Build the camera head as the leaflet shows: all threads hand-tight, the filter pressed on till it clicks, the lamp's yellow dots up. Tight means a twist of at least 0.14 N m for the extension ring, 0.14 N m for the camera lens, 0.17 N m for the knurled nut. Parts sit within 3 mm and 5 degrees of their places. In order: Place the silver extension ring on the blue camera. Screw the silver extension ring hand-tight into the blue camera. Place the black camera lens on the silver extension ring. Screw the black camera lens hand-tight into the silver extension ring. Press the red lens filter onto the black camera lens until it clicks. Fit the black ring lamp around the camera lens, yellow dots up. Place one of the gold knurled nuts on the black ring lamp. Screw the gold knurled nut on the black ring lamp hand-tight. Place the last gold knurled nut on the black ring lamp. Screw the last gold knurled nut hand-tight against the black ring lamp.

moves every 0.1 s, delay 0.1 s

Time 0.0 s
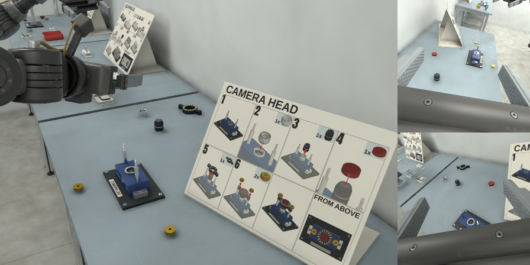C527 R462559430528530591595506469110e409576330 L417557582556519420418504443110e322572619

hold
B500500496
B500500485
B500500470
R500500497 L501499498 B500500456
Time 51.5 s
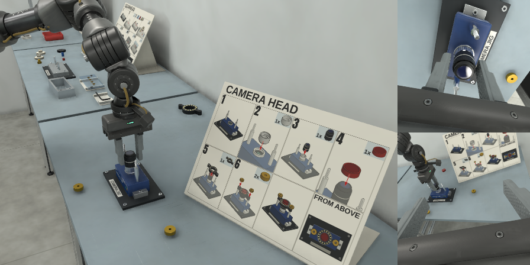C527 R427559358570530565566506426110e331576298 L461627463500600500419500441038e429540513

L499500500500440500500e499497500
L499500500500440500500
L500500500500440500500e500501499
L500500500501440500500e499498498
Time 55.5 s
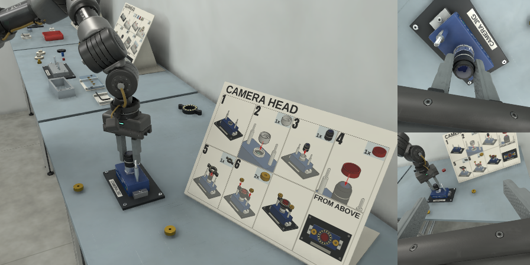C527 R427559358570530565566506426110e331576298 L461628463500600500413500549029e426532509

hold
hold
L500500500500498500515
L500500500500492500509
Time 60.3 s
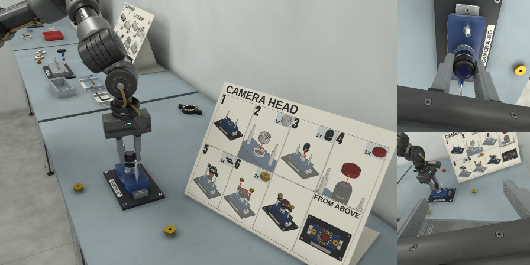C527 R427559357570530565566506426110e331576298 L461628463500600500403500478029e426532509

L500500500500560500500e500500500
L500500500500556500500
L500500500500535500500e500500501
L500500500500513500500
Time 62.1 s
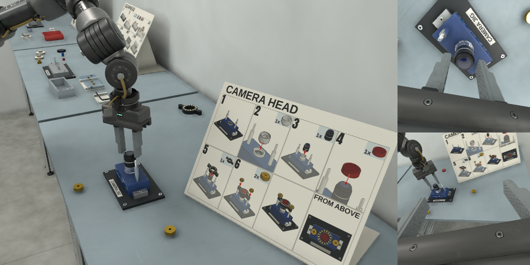C527 R427559357570530565566506426110e331576298 L461621463501600499408501539038e425529511

L527490525493459489500
L536498534490459485500
L540501540489459482500
L541503541487460482500
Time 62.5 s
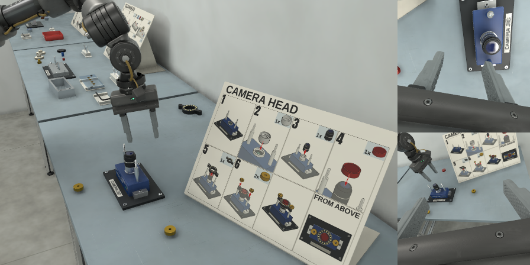C527 R427559357570530565566506426110e331576298 L471615472517598494403515480057e426530525

L542504540485461482500
L542506540482462482500e497520543
L541507541480464482500e496522540
L540509541478466482500
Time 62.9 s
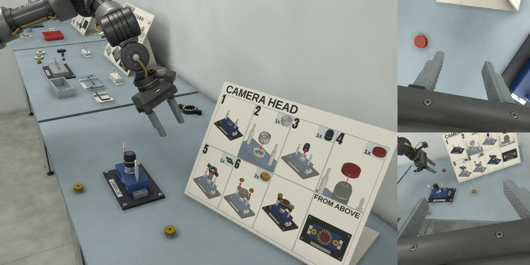C527 R427559357570530565566506426110e331576298 L489617489546589492437526427057e425537544

L539512539477468482500
L532519532481474485500
L524525525485480488500
L515527515491488492500
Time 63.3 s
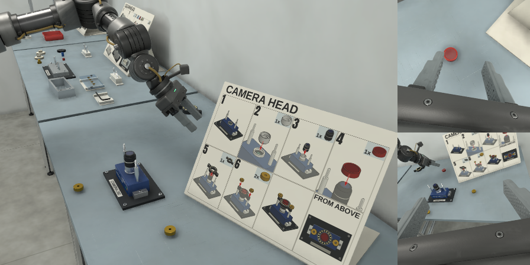C527 R427559358570530565566506426110e331576298 L505623505569572494482508402057e424550558

L506525506496495496500
L501516502
L500506500
L500501499500500500500
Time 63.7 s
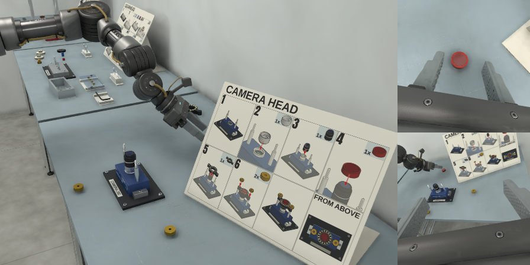C527 R427559358570530565566506426110e331576298 L509632510574567496494500400057e424559560

hold
hold
L506508501
L513516501
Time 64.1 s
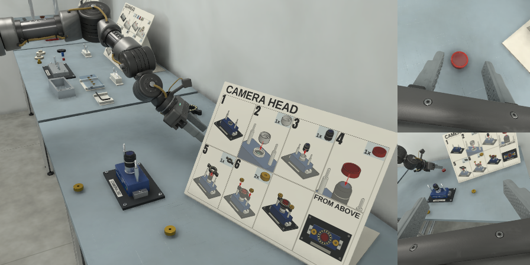C527 R427559358570530565566506426110e331576298 L509633510574567496494500400057e424560560

L514520501
L512519500
L508515500e504508492
L505512501500500500460
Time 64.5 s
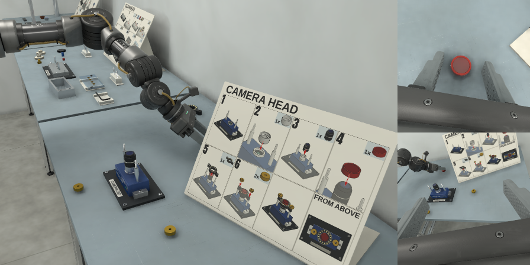C527 R427559358570530565566506426110e331576298 L514640510574567496494500400057e426565556

L502507501500500500460
L501503500500500500460
L500501500500500500460
L500500500500500500467
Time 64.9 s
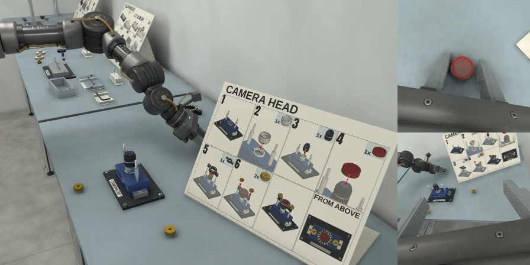C527 R427559358570530565566506426110e331576298 L516644510574567496494500400033e427567554

hold
L500500500
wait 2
L496486497500501500500
L490472491500502500500
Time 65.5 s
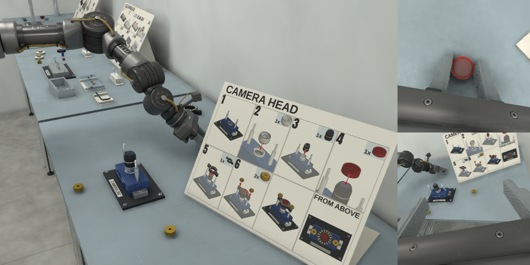C527 R427559358570530565566506426110e331576298 L515644510574567496494501400032e427567554

L477466479500505500500
L464470467500508500500
L458474462500509501500e497479502
L456476460500510501500e499476496
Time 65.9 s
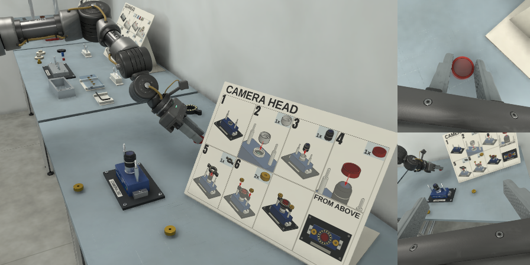C527 R427559358570530565566506426110e331576298 L504630500574567490486500401032e425559558

L456478459500510501500
L455479459500510501500
L454481459500510500500
L454483458500511500500
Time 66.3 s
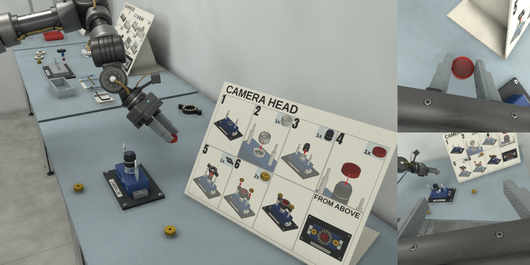C527 R427559358570530565566506426110e331576298 L485621483571567479471500404032e425550555

L455485458500511500500
L458488460500510500500e504480471
L466497468500507500500e504486474
L476505479500505500500e504496481
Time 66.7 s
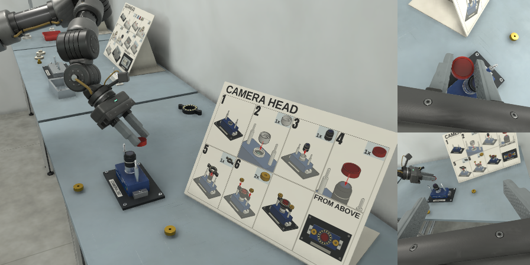C527 R427559358570530565566506426110e331576298 L467615466568567469457500410032e426543546

L488506490e503502490
Le501501498
L500500500
hold
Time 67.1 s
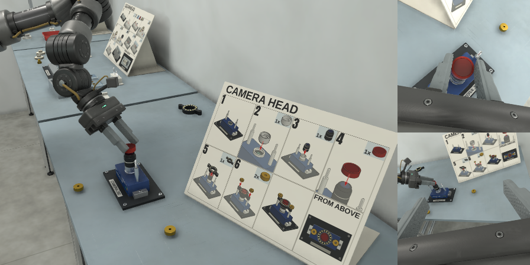C527 R427559358570530565566506426110e331576298 L462617462567567466455500411032e428542540

hold
L500501500
L500503500
L500505500
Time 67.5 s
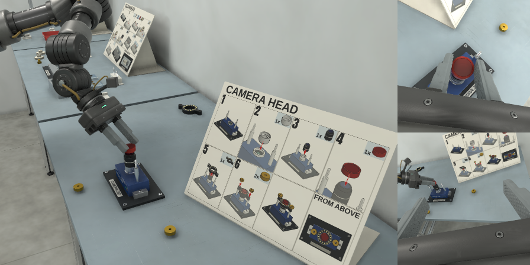C527 R427559357570530565566506426110e331576298 L462617462567567467455500411032e428542540

L500506500
L500506500
L500505500
L500504500
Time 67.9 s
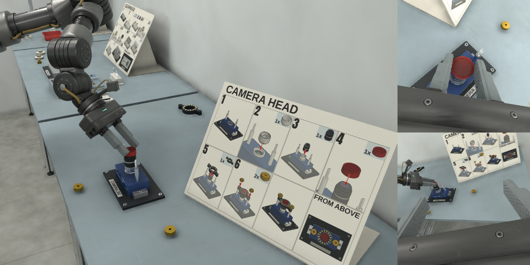C527 R427559358570530565566506426110e331576298 L462619462567567467455500411032e428544540

L500504500
L500503500
L500504500
L500504500501501501500
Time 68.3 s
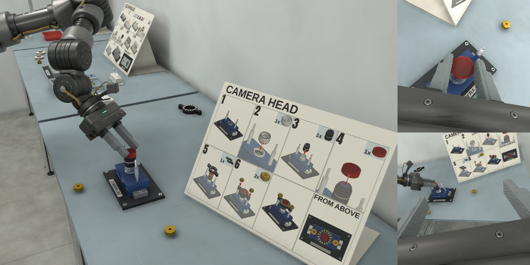C527 R427559358570530565566506426110e331576298 L462620462567566466455500411032e428545540

L500505500
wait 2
L500503500
L500501500
hold
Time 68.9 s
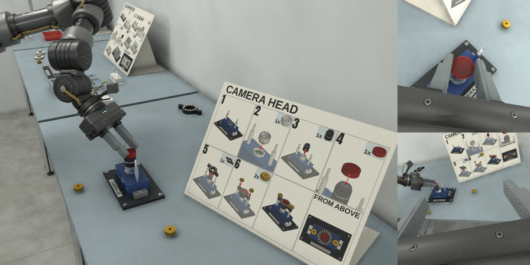C527 R427559358570530565566506426110e331576298 L462620462567567466454501411032e428545540

hold
hold
L500500500500500500514
L500500500500500500511
hold
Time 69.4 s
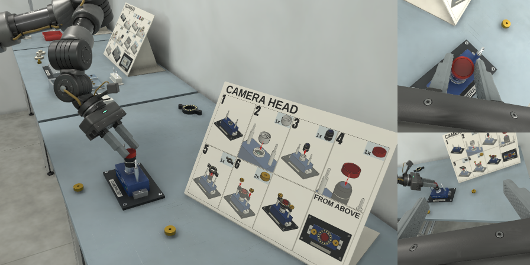C527 R427559358570530565566506426110e331576298 L462620462566567467454501411032e428545540

hold
L500500500
hold
L500492502
L501478504
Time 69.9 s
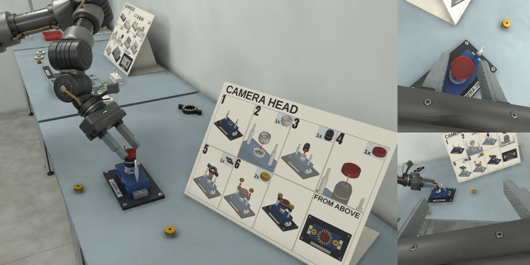C527 R427559358570530565566506426110e331576298 L462620462566567467454501411043e428545540

L504474518500498501539
L509485540500496501500
L514495556500495501500
L516501562500495501500e477508559
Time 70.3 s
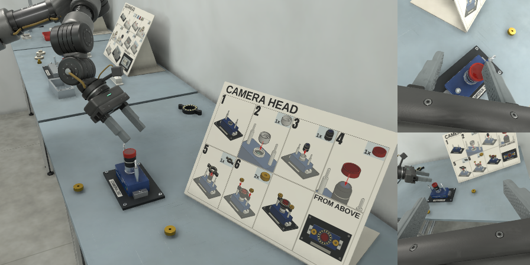C527 R427559357570530565566506426110e331576298 L465612473567568469458500409065e425540549

L515503563500495501500
L514503561501495501500
L514505560501495501500
L515505560500495501500
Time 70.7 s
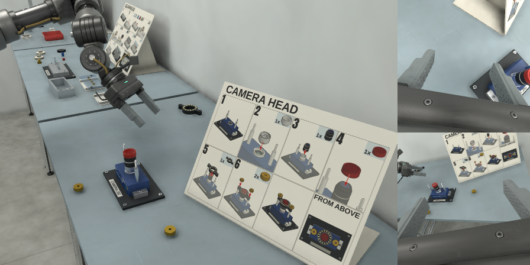C527 R427559358570530565567506426110e331576298 L472613500568569474464500407082e414545573

L515507561500495501500e468512538
L514508562500495501500
L514507560500495501500
L514509560500495501500
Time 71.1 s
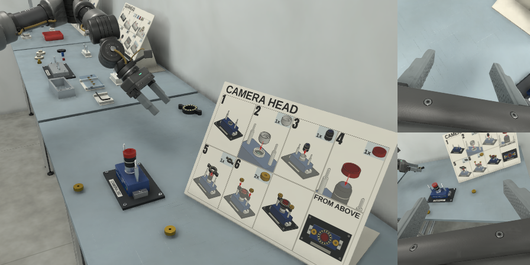C527 R427559358570530565566506426110e331576298 L478617526568570479471500404082e401552590

L514510559501495501500
L514512560501495501500
L514512560500495500500e482508513
L514512561500495500500
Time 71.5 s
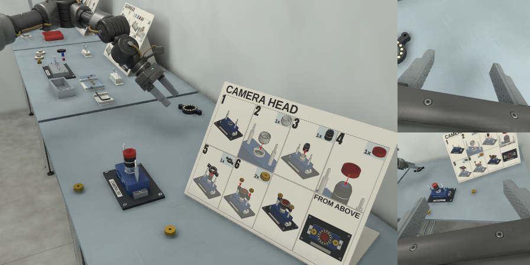C527 R427559358570530565566506426110e331576298 L484621551568571485478500402082e390558599

L514513559500495500500
L513515557500495501500
L511517547501496501500
L507520531501497500500
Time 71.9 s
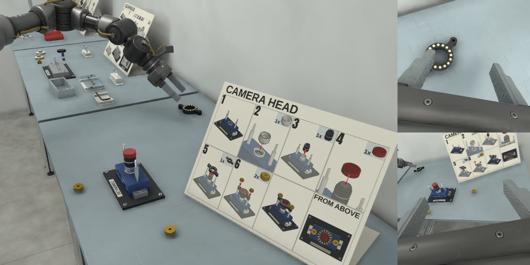C527 R427559358570530565566506426110e331576298 L490627576569572489485500401082e385561603

L503517516
L501508506500499500500
L500501501500499500500
hold
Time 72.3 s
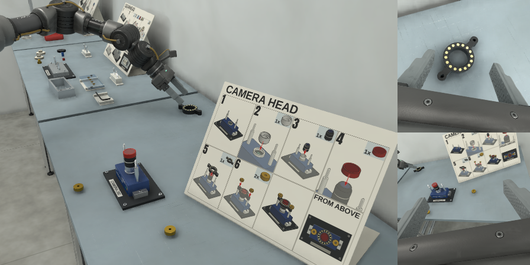C527 R427559358570530565566506426110e331576298 L491633582569572491487500401082e386563602

hold
hold
L508508501
L515516502
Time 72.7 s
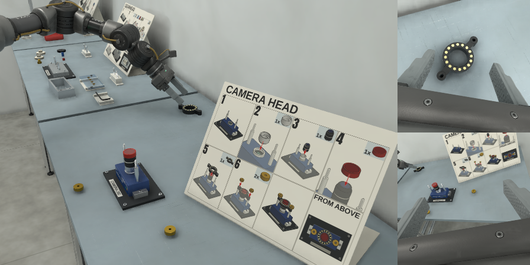C527 R427559358570530565566506426110e331576298 L492633582569572491487500401082e386563602

L515520502
L511518501
L507516501e510503494
L504512500500500499460
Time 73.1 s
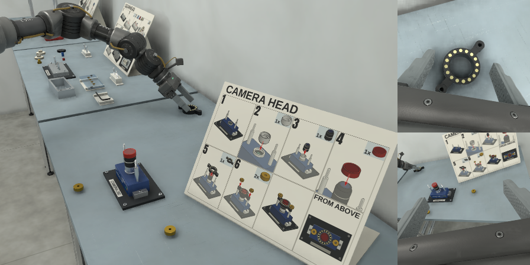C527 R427559358570530565566506426110e331576298 L497641583569572491487500401082e392566599

L502507500500500499460
L501504500500500500460
L500501500500500500460
L499500500500500500460
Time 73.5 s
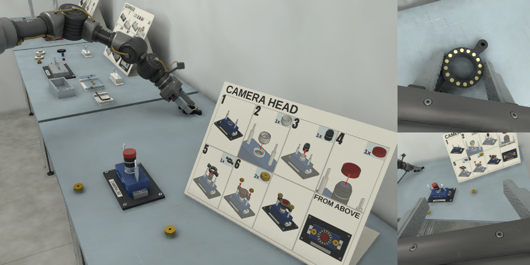C527 R427559358570530565566506426110e331576298 L498644583569572491487500401057e394567597

L499500500500500500490
L500500500500500500490
L500500500500500500490
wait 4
L498487494500501500500
L496474486500502500500
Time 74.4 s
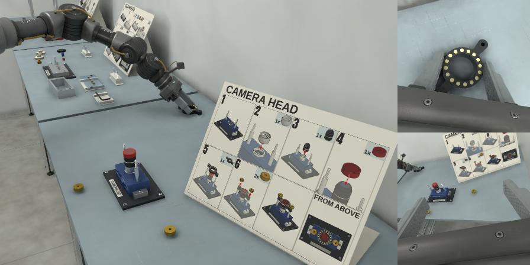C527 R427559358570530565566506426110e331576298 L498644583569572491487500401057e394567597

L491470469500503500500
L486475452500505501500
L484479443500506501500
L483482440500506501500e506487495
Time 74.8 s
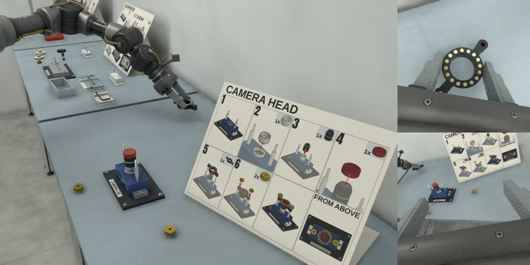C527 R427559358570530565566506426110e331576298 L494632567568572487481500402057e391563599

L483484440500506500500
L483484440500507500500
L483485440500507501500
L483485440500506501500
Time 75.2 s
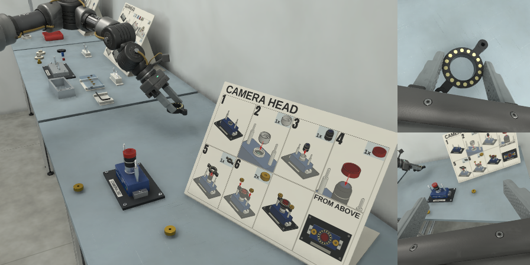C527 R427559358570530565566506426110e331576298 L486625542567572481472500404057e394558596

L483487441500506500500e521486480
L483487439500507500500e524483475
L482488439500507500500
L482488439499506500500
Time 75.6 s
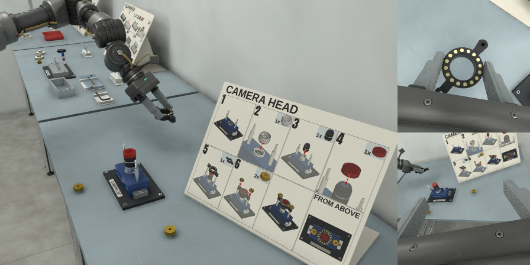C527 R427559358570530565566506426110e331576298 L479620517564572475464501407057e403552588

L482490439499506500500
L483492440500507500500e527484459
L482492440500507500500e526483454
L482492440500506500500e524484452
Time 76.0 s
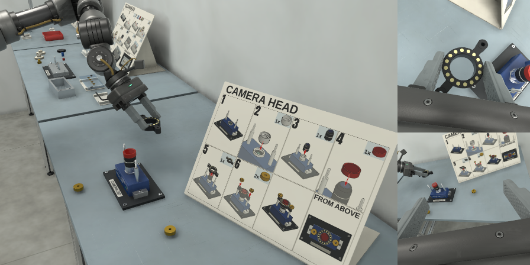C527 R427559358570530565566506426110e331576298 L471616491562572469455500411057e415547573

L482493440500506500500e522488450
L484496444500506500500e518489451
L487502458499505500500
L491507473
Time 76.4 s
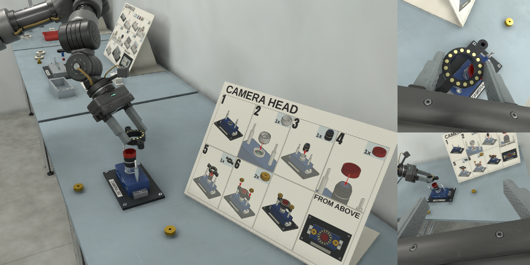C527 R427559357570530565566506426110e331576298 L464613466559572464448500415057e424541552

L496507488500501500500
L499503497500501500500
hold
hold
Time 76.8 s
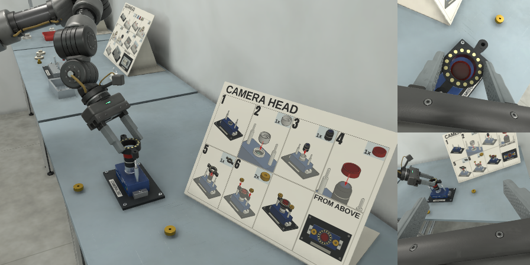C527 R427559358570530565566506426110e331576298 L463616462558572463446500416057e426542545

hold
L499502500
L499503501
L499504501
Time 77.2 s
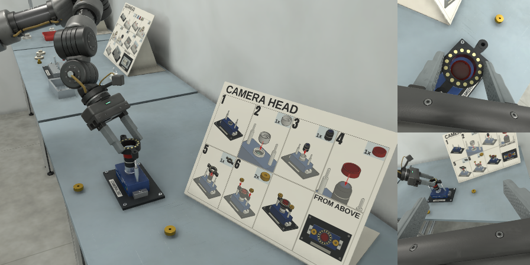C527 R427559358570530565566506426110e331576298 L462616462558572462446500416057e426542545

L500505500
L500506500
L500506500
L500505500
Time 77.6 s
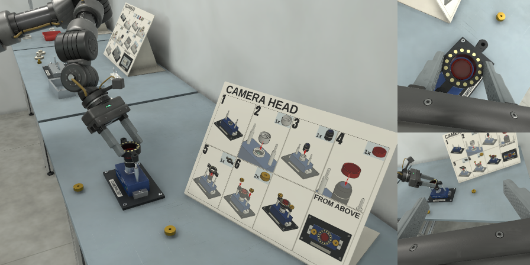C527 R427559358570530565566506426110e331576298 L462618462558572463446500416057e427544545

L500505500
L500505500
L500506500500500499500
L500505501
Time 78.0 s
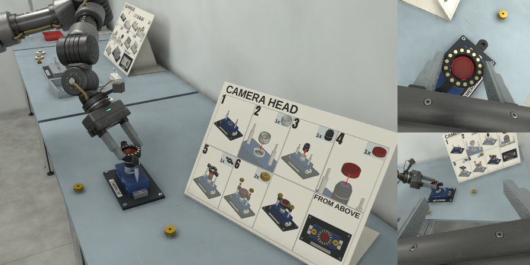C527 R427559358570530565566506426110e331576298 L462621462558572462446500416057e427546545

L499505501
L499504500
L500504500
hold
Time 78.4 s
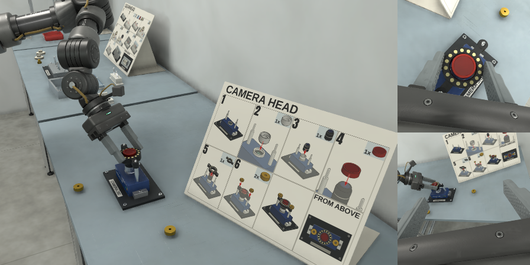C527 R427559358570530565566506426110e331576298 L462623462559572462446500416057e428548545

hold
L500501500500500500515
L500501500500500500512
hold
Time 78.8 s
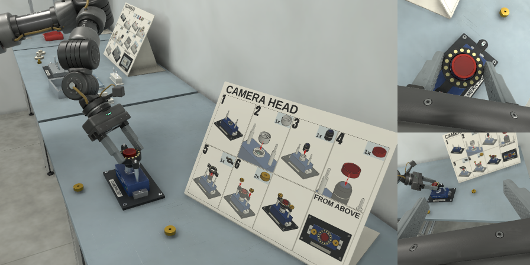C527 R427559358570530565566506426110e331576298 L462623462559571462446500416066e428548545

hold
L500497500
L500483499
L503471495500499500480e496474492
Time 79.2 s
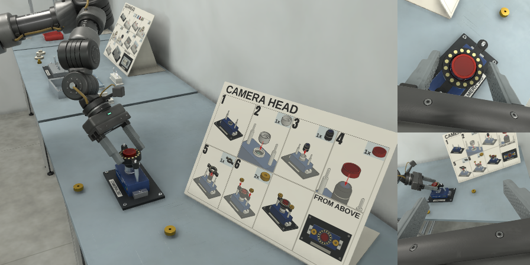C527 R427559358570530565566506426110e331576298 L462623462559572462446500416069e428548545

L512475476500495500500
L521489456500491499500
L527501444500489498500
L528507443499489498500
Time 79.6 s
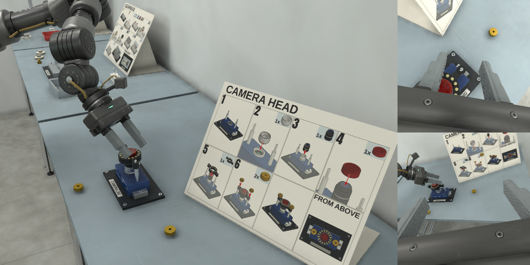C527 R427559358570530565566506425110e331576298 L469614449563571467453500412049e429540533

L527510445499489497500
L525514448499489497500
L521521454499491497500
L517529462499493497500e491528450
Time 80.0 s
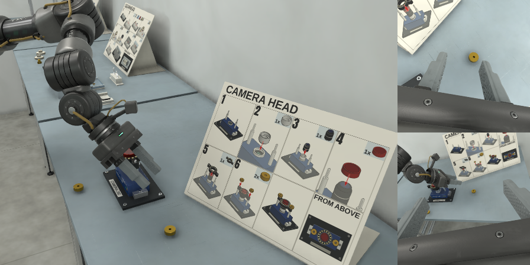C527 R427559358570530565566506425110e331576298 L480619426569569477468500405049e429547502

L511532477499496498500e494526467
L505529490499498499500
L502518499
L500507500
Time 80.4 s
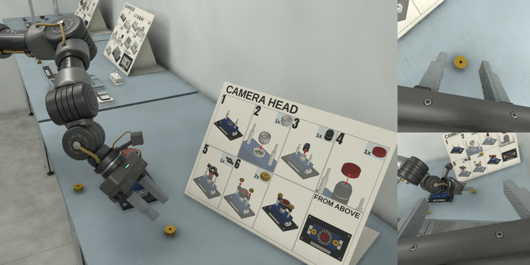C527 R427559357570530565566506426110e331576298 L484632417571567480473500404049e427557487

hold
hold
L506509499
L512517498
